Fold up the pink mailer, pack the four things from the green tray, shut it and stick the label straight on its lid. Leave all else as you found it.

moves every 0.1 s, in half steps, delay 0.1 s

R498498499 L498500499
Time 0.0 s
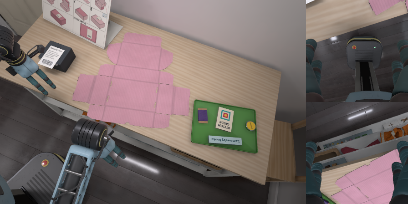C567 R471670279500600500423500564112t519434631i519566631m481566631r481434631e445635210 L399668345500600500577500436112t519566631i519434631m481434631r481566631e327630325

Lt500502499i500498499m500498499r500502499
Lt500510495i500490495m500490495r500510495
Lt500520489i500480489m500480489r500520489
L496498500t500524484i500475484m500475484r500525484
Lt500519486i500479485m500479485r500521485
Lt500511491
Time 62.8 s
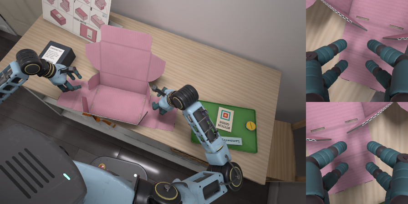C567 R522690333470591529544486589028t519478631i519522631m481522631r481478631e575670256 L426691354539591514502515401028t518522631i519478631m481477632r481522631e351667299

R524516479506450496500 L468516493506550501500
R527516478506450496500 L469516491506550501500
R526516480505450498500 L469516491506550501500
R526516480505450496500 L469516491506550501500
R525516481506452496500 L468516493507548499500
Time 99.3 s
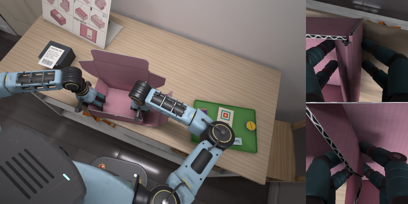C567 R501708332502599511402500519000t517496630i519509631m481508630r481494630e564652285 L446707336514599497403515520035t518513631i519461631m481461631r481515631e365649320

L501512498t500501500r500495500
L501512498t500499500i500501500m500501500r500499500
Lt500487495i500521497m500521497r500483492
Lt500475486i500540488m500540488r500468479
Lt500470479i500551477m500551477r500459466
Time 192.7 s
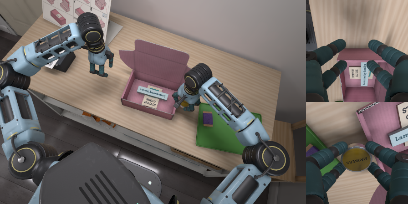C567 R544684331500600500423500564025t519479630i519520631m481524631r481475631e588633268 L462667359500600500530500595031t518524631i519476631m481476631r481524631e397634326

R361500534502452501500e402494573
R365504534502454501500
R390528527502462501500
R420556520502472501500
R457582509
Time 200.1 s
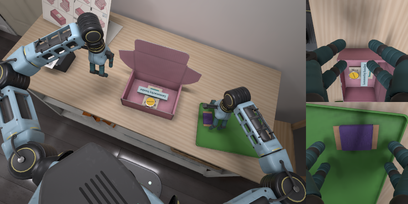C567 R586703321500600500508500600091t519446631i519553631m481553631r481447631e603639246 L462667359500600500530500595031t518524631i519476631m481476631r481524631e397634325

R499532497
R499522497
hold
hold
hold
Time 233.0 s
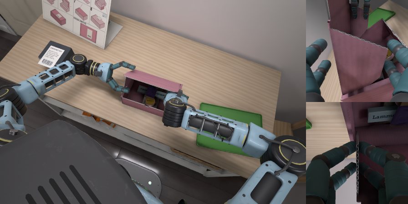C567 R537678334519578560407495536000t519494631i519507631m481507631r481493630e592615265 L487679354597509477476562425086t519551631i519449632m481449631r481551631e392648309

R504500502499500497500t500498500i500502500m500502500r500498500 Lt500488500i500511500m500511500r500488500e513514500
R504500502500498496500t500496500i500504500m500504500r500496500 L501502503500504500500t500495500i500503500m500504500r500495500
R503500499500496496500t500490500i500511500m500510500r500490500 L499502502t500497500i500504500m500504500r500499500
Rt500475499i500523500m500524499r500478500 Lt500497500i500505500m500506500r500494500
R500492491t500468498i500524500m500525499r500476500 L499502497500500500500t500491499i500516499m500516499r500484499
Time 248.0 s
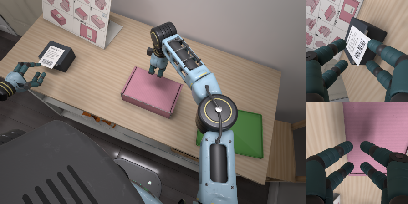C567 R519672362501600503462503408010t519487631i519513631m481513631r481487631e549609289 L385684364538538584519586453030t519523631i519477631m481477631r481523631e375648244

hold
hold
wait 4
L504498497
hold
hold
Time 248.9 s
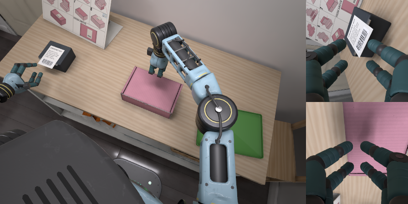C567 R519672362501600503462503408010t519487631i519513631m481513631r481487631e549609289 L383684365533538587520587455030t519523631i519477631m481477631r481523631e377649242

hold
L502510505511504510500
L503524515522506518500
L505534521530510524500
L508538524534510526500
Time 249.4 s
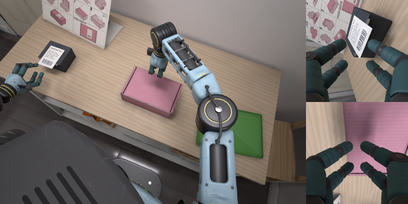C567 R518672362501600503462503408010t519487631i519513631m481513631r481487631e549609289 L383686366532534588514591460030t519523631i519477631m481477631r481523631e379653243

L510540525534510526500
L510538525534510526500
L511530531526508520500
L514520534518506514500
L517510538
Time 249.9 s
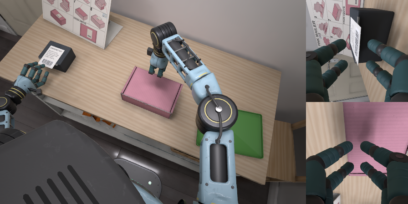C567 R519672362501600503462503408010t519487631i519513631m481513631r481487631e549609289 L385693372534519592496598481030t519523631i519477631m481477631r481523631e393667251

L516504535
L512500524
hold
hold
hold
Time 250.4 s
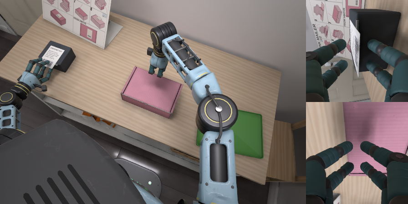C567 R519672362501600503462503408010t519487631i519513631m481513631r481487631e549609289 L387695378535518592494598483030t519523631i519477631m481477631r481523631e395670257

hold
Lt500496501i500506500m500506500r500496501
Lr500496501
Lt500495500i500506500m500506500r500495500
Lt500494500i500506500m500506500r500494500
Lt500494500i500506500m500506500r500494500
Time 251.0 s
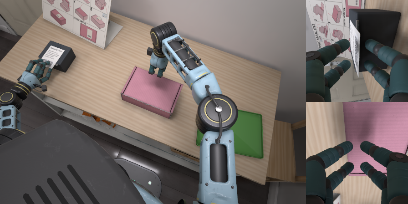C567 R519672362501600503462503408010t519487631i519513631m481513631r481487631e549609289 L387695378535518592494598483020t519518631i519482631m481483631r481519631e395670257

Lt500495500i500506500m500506500r500494500
Lt500494500i500506500m500506500r500494500
Lt500494500i500506500m500506500r500494500
Lt500494500i500506500m500506500r500494500
Lt500494500i500506500m500506500r500494500
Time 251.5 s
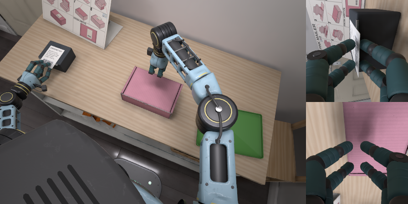C567 R519672362501600503462503408010t519487631i519513631m481513631r481487631e549609289 L387695378535518592494598483002t519509631i519491631m481491631r481511632e395670257

L500494496t500497499i500503499m500502499r500496499
L497488492t500495497i500508496m500508496r500492496
L495468484t500490495i500515492m500515492r500486493
L489440469t500487493i500519489m500520489r500481489e472476463
L488412462502500501500m500519490r500482490e459464452
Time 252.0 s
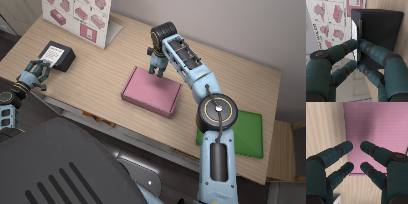C567 R519672362501600503462503408010t519487631i519513631m481513631r481487631e549609289 L386692377535518592494598483000t519506631i519494631m481494631r481507631e395669256

L492396471m500518490
L498410486
L502442496
hold
L501490498
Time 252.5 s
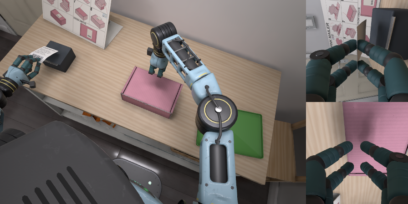C567 R519672362501600503462503408010t519487631i519513631m481513631r481487631e549609289 L385676373534518592494598483000t519505630i519494631m481495631r481506630e387662248

hold
hold
hold
Le487490500
Le477478497
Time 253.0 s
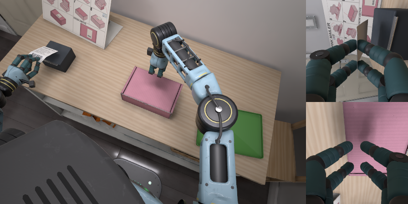C567 R519672362501600503462503408010t519487631i519513631m481513631r481487631e549609289 L385676373535517592494598484000t519505630i519494631m481495631r481506630e387662248

L514498494
L550496485
L586492477
L609490471497502501500e486472466
L619488469e469458473
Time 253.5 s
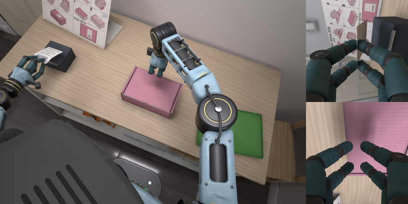C567 R518672362501600503462503408010t519487631i519513631m481513631r481487631e549609289 L393675371534518592494598483000t519505630i519494631m481495631r481506630e384659245

L619490469497502501500e438428493
L619488469e400382537
L622490468
L625494467e422400586
L623498466498502499500e464458574
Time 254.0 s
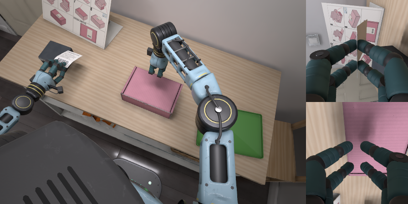C567 R518672361501600503462503408010t519487631i519513631m481513631r481487631e549609289 L417673365535519592493598482000t519505630i519494631m481495631r481506630e370641246

L620498467e488496568
L620498467497502501500e496510574
L618498468e502516584
L618500468496502503500e513530583
L617502470e528552573
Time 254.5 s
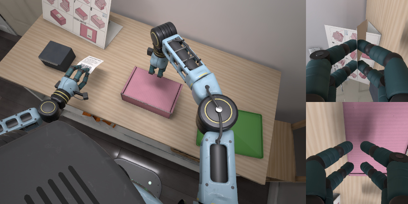C567 R519672362501600503462503408010t519487631i519513631m481513631r481487631e549609289 L442673359535520591493598481000t519505630i519494631m481495631r481506630e366637262

L618502468e545576552
L619502469e561594534
L622502468497504501500e576602519
L625502467
L625502467
